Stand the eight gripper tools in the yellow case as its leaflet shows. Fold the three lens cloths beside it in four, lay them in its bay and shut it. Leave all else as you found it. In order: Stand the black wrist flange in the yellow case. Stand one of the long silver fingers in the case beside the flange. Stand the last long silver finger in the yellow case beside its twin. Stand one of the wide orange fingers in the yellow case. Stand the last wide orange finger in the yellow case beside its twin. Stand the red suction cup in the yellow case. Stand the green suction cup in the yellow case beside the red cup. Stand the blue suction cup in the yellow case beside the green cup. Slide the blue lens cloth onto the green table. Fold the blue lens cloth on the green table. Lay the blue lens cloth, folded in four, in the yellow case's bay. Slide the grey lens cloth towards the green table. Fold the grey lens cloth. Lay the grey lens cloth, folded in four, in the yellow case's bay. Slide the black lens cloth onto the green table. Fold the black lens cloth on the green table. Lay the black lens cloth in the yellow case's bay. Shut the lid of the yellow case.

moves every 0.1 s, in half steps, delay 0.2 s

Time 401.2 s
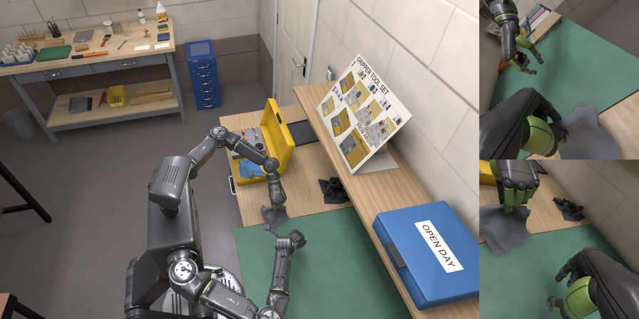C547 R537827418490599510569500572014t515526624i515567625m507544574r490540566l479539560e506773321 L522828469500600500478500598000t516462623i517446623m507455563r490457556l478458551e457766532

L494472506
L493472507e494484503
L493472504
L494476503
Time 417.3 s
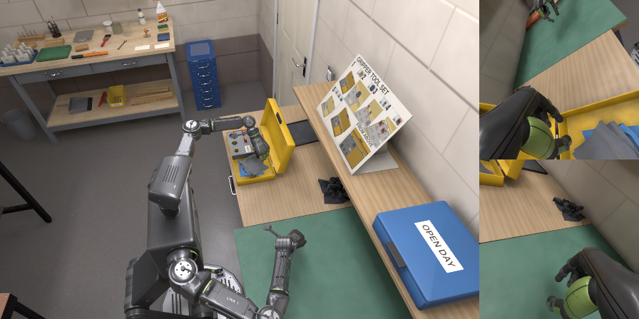C547 R537827418490599509569500572014t515526624i515567625m507544574r490540566l479539560e506774321 L508819542506599509449495586012t515472624i515434626m506456574r490460566l479461560e423765544

L506498463500486500500e493494501
L508500453499480501500t500504500i500496500e493494501
L509502441497474503500e494498500
Re501504501 L511504431497470503500t500504500i500495500e497498500
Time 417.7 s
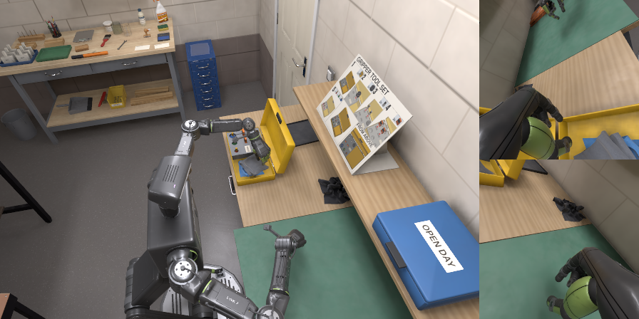C547 R537827418490599509569500572014t515526624i515567625m507544574r490540566l479539560e506773321 L509820535504599509440495580017t515475624i516431626m506456574r490460566l479461560e421764544

L512502429497468503500
L512500429496470501500t500505500i500496500
L515502432496470501500
L519504437497468503500t500505500i499495500
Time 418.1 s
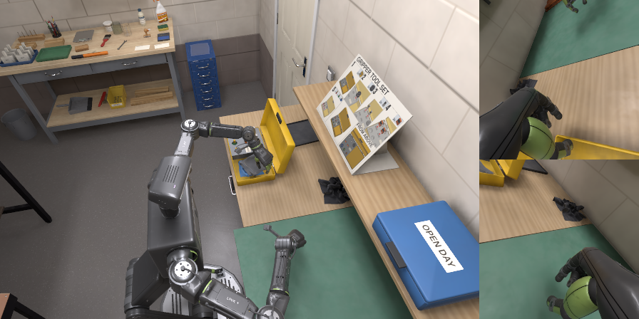C547 R537827418490599509569500572014t515526624i515567625m507544574r490540566l479539560e506773321 L512821520500600508423495564024t515480624i516426626m506456574r490460566l479461560e421763544

L529506441497468503500
L540506450497468500500t500505500i500495499
L553510460497470500500
L561510468497470500500t500505500i500496500
